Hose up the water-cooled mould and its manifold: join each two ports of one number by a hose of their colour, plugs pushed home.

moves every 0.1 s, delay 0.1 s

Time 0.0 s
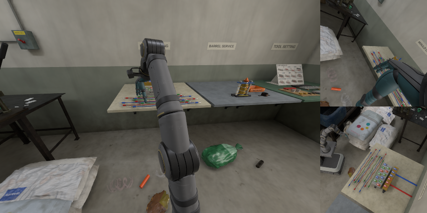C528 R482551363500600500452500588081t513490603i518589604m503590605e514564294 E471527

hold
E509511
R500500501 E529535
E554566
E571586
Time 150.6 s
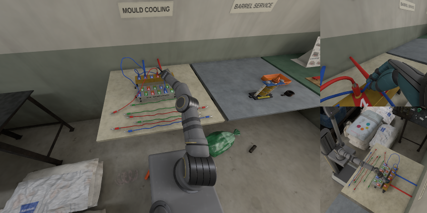C552 R507639449446561559574500568000t508531605i519536603m506538605e535602328 E491552

R506501504501501501500
R508500504
R509499504501502501500
hold
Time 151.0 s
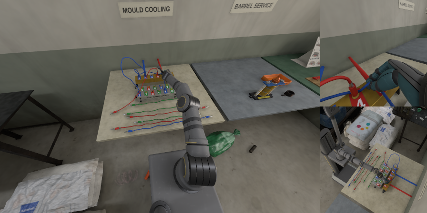C552 R508640448446560559574500567000t509531605i519536603m506538605e536601328 E491552

R506497504
hold
hold
hold
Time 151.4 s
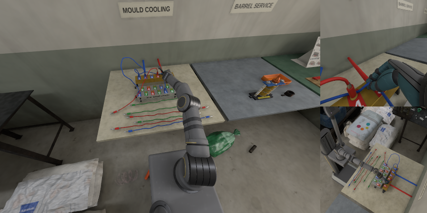C552 R509641449446559560575500567000t509530606i519536603m506537605e537601328 E491552

R501497500500501500500
R498498496499502500500t504514495i501504501m499500498
R495498492499503499500t503501498i502514502m500511500
R494499491498503499500t503492499i502518502m500518500
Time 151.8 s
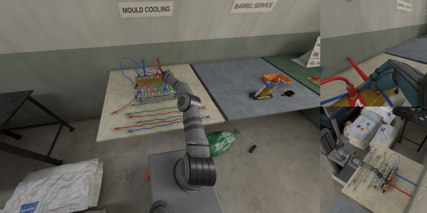C552 R509640447447560561575500566000t510532605i519538604m506538605e536599327 E491552

R494500490498503499500t502489500i501517502
R494500490498502499500t503489500i500511501m500512501
R495501492t503492500
R497500495500501500500t502496500
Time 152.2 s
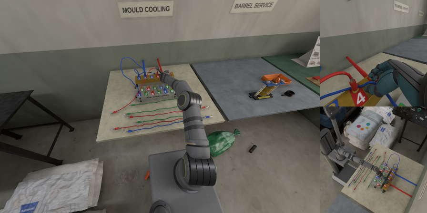C552 R507640444450561561578500563022t513521604i520556606m506556605e535594326 E491552

R498496496503502502500t500501500
R498492493506504504500
R497488490511506507500
R496487488514508509500
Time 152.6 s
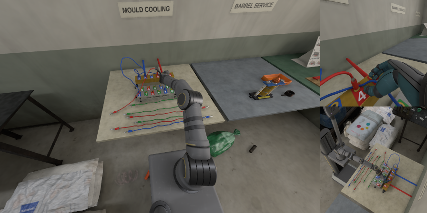C552 R506638442451557565580500561024t513521604i520557606m506557605e535590324 E491552

R493490491517509511500
R490496496518510512500
R488502501519509512500
R487506504518509511500
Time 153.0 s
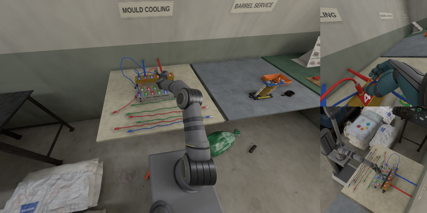C552 R504635439453537580586499551023t513521604i520557606m506557605e533586322 E491552

R490507505515508510500
R491506504512506508500
hold
hold
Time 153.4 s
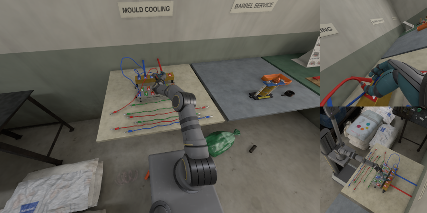C552 R501636441457517589590500544023t513521604i520557606m506557605e529594325 E491552

R499501501501501500500
hold
hold
hold
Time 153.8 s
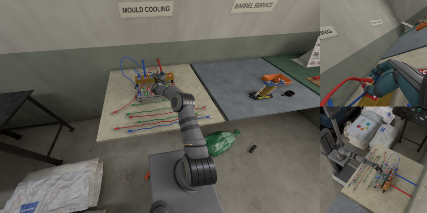C552 R501636441458515589590500543024t513521604i520557606m506558605e528596326 E491552

R496504508t500501500i500499500m500498500
R493506515
R491509519
R492508517
R494506511m499499499
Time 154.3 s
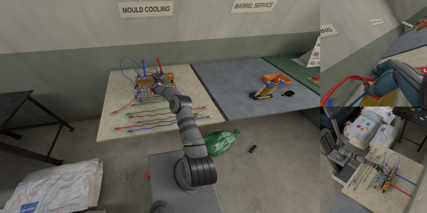C552 R499637444458515589590500543022t513522604i520556606m506556605e526601327 E491552

hold
Rm499500500
hold
Rm500501500
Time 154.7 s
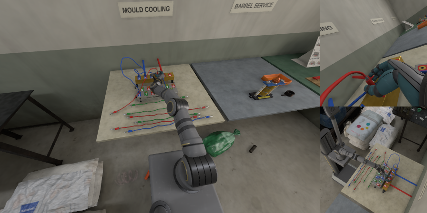C552 R498639447458515589590500543022t513522604i520556606m505556605e524606327 E491552

Rt499503500i500496500m501498500
Rt499505500i500493500m501495500
hold
Rt500505500i500493499m500495500
Rt500505500i500498499m500495500
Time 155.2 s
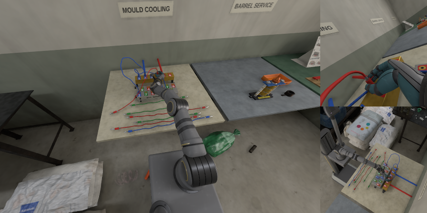C552 R498639447458515589590500543013t512526604i520551606m506552605e524606327 E491552

Rt501500500m500495500
Rt500502499i499497499m500499499
Rt502517494i498489497m499492496
Rt504532485i496482493m498485492
Rt506540476i495477489m498480488
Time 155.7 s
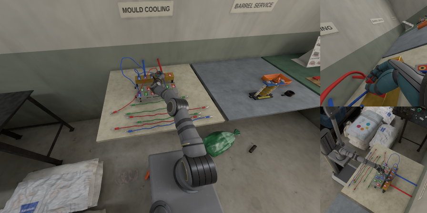C552 R498639447458515589590500543010t513527604i521550606m506550605e524606327 E491552

Rm499481489
hold
R499501502
Ri495477489m498481489
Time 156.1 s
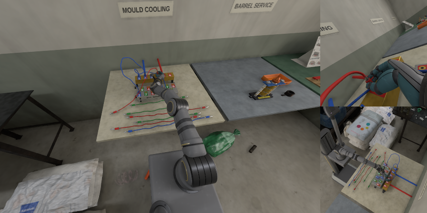C552 R498639447458515589590500543006t512530604i520549606m505549605e524606327 E491552

hold
R499498502
R499496502
R499494502
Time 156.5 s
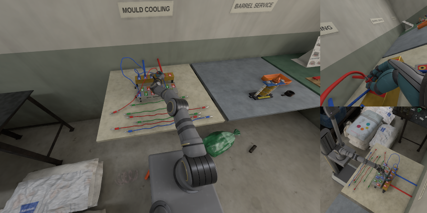C552 R498639447458516589590500543006t513530604i521549606m506549605e524606327 E491552

R499492502
R499490502
R499489502
hold
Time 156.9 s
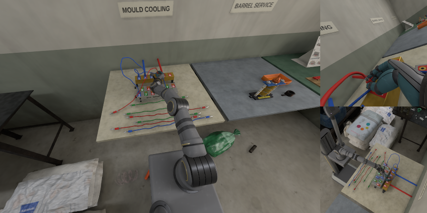C552 R498638447458516589590500543006t511530604i521548606m506549605e524606327 E491552

hold
Rt510539476i494479489m498480489
hold
R499493501
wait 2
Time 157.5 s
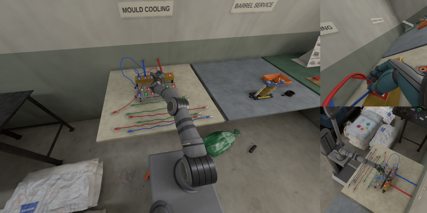C552 R498637447458516589590500543005t508530604i521546605m505548605e524605327 E491552

R499492502
R499491502
R499489502
R499488501
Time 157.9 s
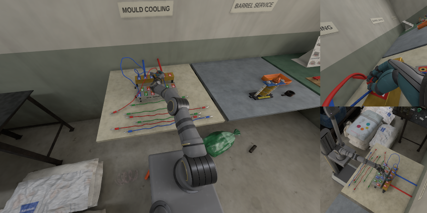C552 R498637447458517589590501543005t508530604i521546605m505548605e524605327 E491552

hold
R499489502502500500500
hold
hold
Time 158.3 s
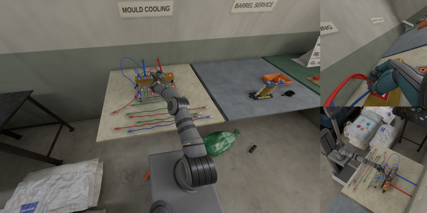C552 R498637446458517589590501543004t507530603i521546605m504549605e524604326 E491552

hold
R499494501t510536480i495482491m499482490
R499498501t507519492i498494496m500493495
R499501501t506497500i500508500m500506500
R500503500t505489501i500513500m500511500
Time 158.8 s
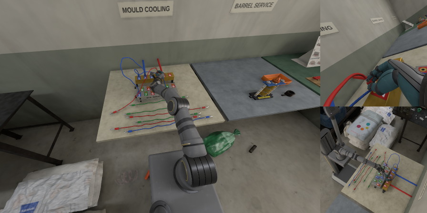C552 R498637447458516589590501543006t508530604i520547605m505549605e524604327 E491552

R505499491500500499500t505487501i500514500m500511500
R511494481497499498500t503489501i499510500
R515487476491498495500t501496500i500503500m500503500
R516485477486497492500m500499500
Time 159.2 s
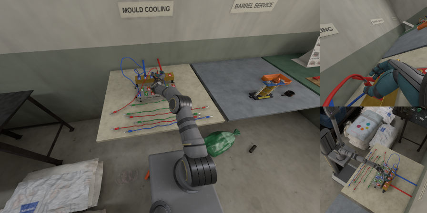C552 R500636443457517589590500543030t513518605i520561605m505561605e526600326 E491552

R514486480482496490500t499501500i500499500m500499500
R512487483480495489500
R512489486479495488500
R512492487479495488500
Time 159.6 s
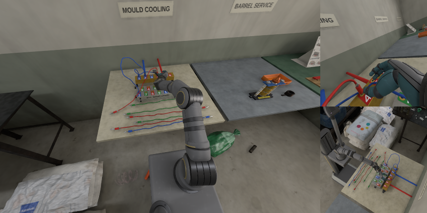C552 R505632436457540581588499548029t513519604i520560605m505560605e532584321 E491552

R511495488480495489500
R510498489480495489500
R508500491482495490500
R507500494485496492500
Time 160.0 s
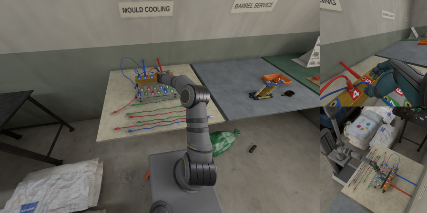C552 R509631431459563566585499553029t513519604i520560605m505560605e535577317 E491552

R504501496491497495500
hold
R500501500
hold
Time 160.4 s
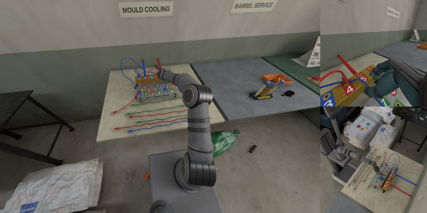C552 R511631429461572558583500556029t513519604i520560605m505560605e537576317 E491552

hold
R499512507498502499500
R497522513498503499500
R494529517498503499500
R493525516499502499500
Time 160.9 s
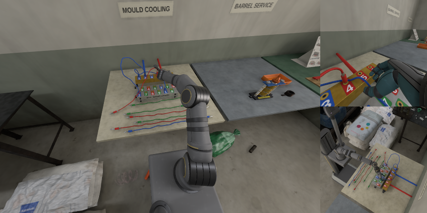C552 R510635431463573557584500554029t513519604i520560605m505560605e536579319 E491552

R494517511
hold
hold
hold
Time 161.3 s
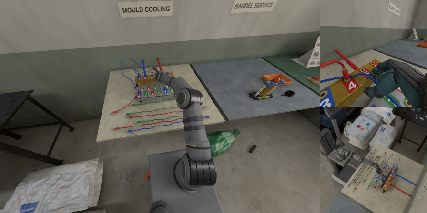C552 R509641435464574557585500553029t513519604i520560605m505560605e533587323 E491552

hold
Rt500505500i500496500m500496500
hold
Rt500505500i500496500m500495500
Rt500504500i500495500m500495500
Rt500504500m500495500
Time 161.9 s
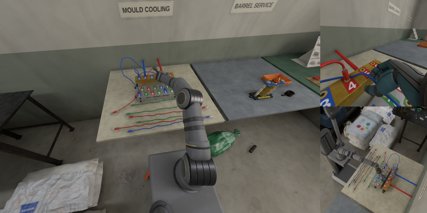C552 R509641435464574558585500553021t513523605i520556605m505556605e533587323 E491552

Rt500504500i500495500m500495500
Rt500504500i500495500m500495500
Rt500504500i500495500m500495500
Rt500505500i500495500m500495500
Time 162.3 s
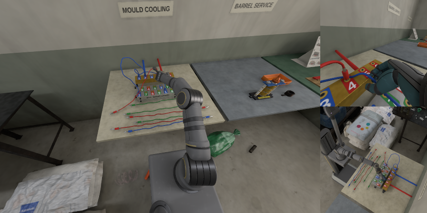C552 R509641435464574558585500553011t513527605i520551605m505550605e533587323 E491552

Rt500505500i500495500m500495500
Rt500505500i500495500m500495500
Rt500505500i500494500m500495500
Rt500505500i500494499m500495500
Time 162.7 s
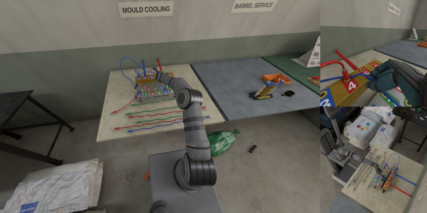C552 R509641435464574558585500553000t513532605i520546606m505544605e533587323 E491552

Rt500506500i499493498m500495500
Rt500507499
Rt501507498i498496499m500497499
Rt501514496i497492497m499493497
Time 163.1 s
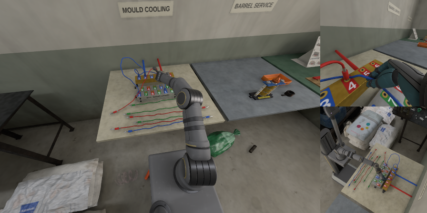C552 R509641435464574558585500553000t512534606i521543606m505541607e533587323 E491552

Rt502518494i496489496m499491495
Rt502519494m499491495
Rt501518493
hold
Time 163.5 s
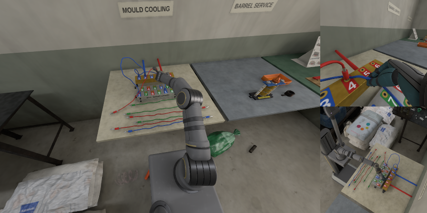C552 R509641435464574558585500553000t513536606i521542606m506539606e533587323 E491552

Rt501519493
Ri496490496
hold
R499500504501499501500
R499498509503497502500
R498497514505495504500
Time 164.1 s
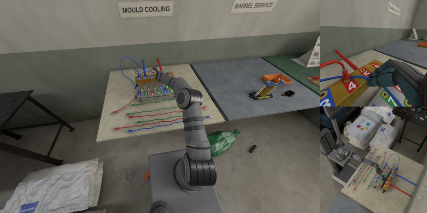C552 R509641435464573558585500553000t513536606i521542606m506539606e533587323 E491552

R498496517507494504500
R497496519508494505500
R495497521508494506500
R494498522508495506500
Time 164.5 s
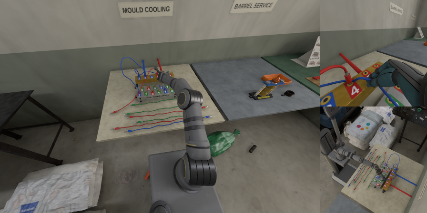C552 R508640439458568560582500557000t511534606i520539604m506539606e534589324 E491552

R493498523508495507500
R493498524508496506500
R492498524509496507500
R491500524508496506500
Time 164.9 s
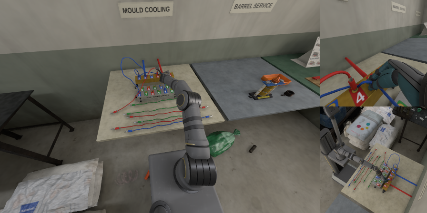C552 R507639445450558564579500562000t502531605i518535603m506539606e534594326 E491552

R491500524508496506500t514523494
R493498522506497505500
R495493515505498504500
R495491511
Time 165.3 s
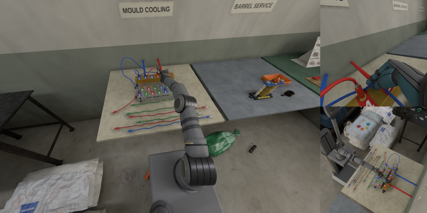C552 R505639451444549567577500564000t498536603i518533602m506538605e532602329 E491552

hold
hold
R497497506
hold
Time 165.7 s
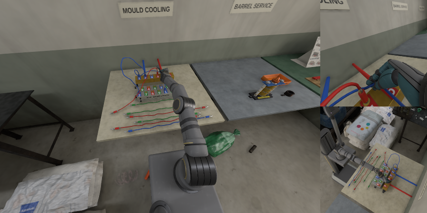C552 R505637452443547568576500564000t495537602i517532602m505537604e531604329 E491552

hold
hold
R497500504t517517497
R498502502t515510499i502505502m500501499
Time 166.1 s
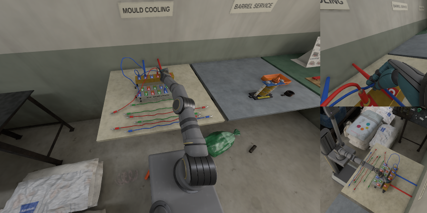C552 R505637452443547568577500564000t495537602i517532602m505536604e531605329 E491552

R498503501t513496502i503516504m501511501
R499504500t517486503i504522504m500518501
Rt518485502m500518501
Rt516487500i500513500
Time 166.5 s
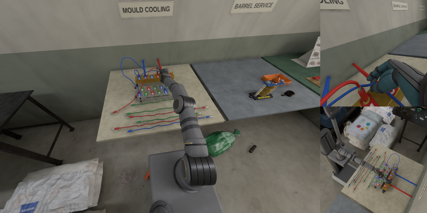C552 R504638451443546568576500565007t504528604i521547605m506548605e532603328 E491552

Rt512492499
R499499500t509495499
R502494495
R506488490501500501500t505497501
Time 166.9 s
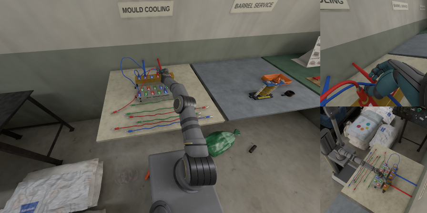C552 R505638451442546567576500565023t515521603i520556605m506557605e532602327 E491552

R507485484503504502500t503497501
R504485481506508504500t500500501
R496489483509511506500t498502501
R489492486511512508500t497503501
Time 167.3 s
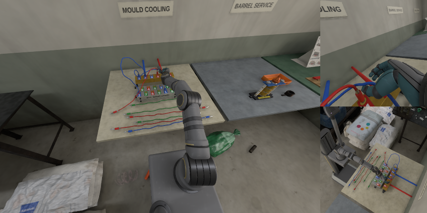C552 R507633446445542572579499561026t518518604i520556605m506557605e534592325 E491552

R485495489512513508500t497503501
R485496490511512507500t497503500
R487498492509511506500t497502500
R490499494507508505500
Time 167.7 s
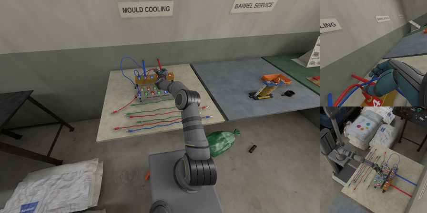C552 R503630442453526584587499549023t514521605i520556605m506557605e532590324 E491552

R494500497504505503500
hold
hold
hold
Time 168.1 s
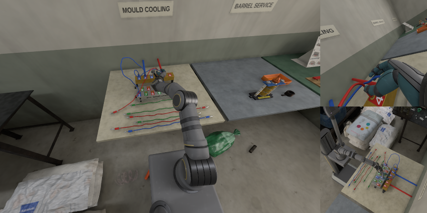C552 R501630440458520588590500543022t513522605i520556605m506557605e530591324 E491552

R500493499500500500500t500503500i500498500m500497500
R498487497t500503499i500499500m500499500
R494489496501500500500t500508498i500497499m500497499
R489498496t500501500i500499500m500499500
R489511499t500504499i500499500m500497499
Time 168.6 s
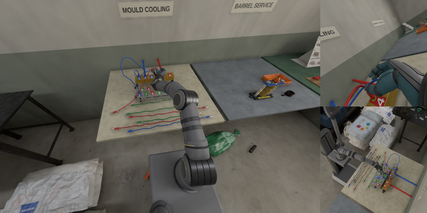C552 R501627440458520588590500543018t513525604i520555605m506556605e530589323 E491552

R493518503t500507498i499497499m499495498
R498518510t500499500i500501500m500499500
R501513517t500502500i500499500m500498500
R500507521t500495502i501501501m500500501
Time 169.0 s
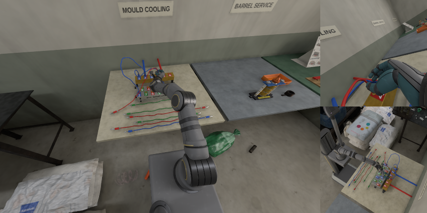C552 R498631440458520588590500543010t513530603i519553604m505554604e528592324 E491552

R498504522t500499500i500501500m500499500
R497502516t500505498i500498499m500497499
R498501509t500498500i500499500m500500501
hold
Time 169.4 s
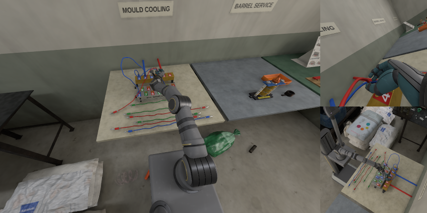C552 R498633446458520588590500543012t513528603i520554605m506553604e525601326 E491552

hold
Rt500498501
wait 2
Rt500504500i500496500m500494499
R499499501t500505500
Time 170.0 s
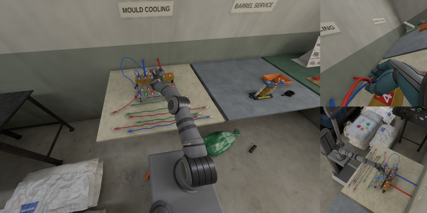C552 R498633447458520588590500543015t513526604i520553605m506553606e525602327 E491552

Ri500496500
Rt500504500i500496500m500496499
R499502501t500505500i500496500m500499499
R499505501t500505500i500496500
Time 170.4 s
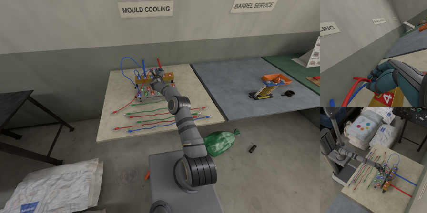C552 R498633447458520588590500543007t513530605i520548605m506552606e525602326 E491552

R499509501t500501500i500495500
R499513502t500499499i500495500
R499515502i499494499m499498499
R499517502i499493498
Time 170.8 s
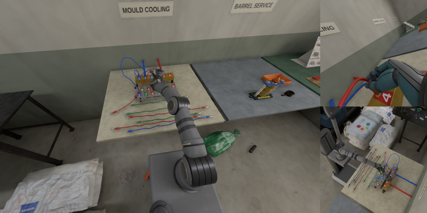C552 R498634447458519589590499543007t514529605i521545606m506553606e525603327 E491552

R499511501t499510497i497493497m499496498
R499510501499500500500t501525490i495487494m499490495
Rt502536480i493481490m499484491
Rt503537477i493477488m499484491
